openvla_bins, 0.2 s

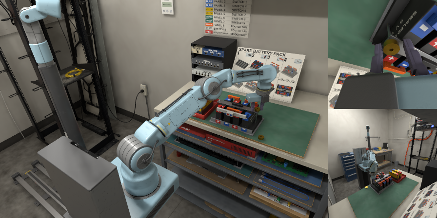R 503 -5 1224, 9 84 54, -99 12 -2, 36. Base. Camera 836, -9 -84 -54

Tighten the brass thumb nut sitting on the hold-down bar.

126 125 132 120 59 83 127 128 128 128
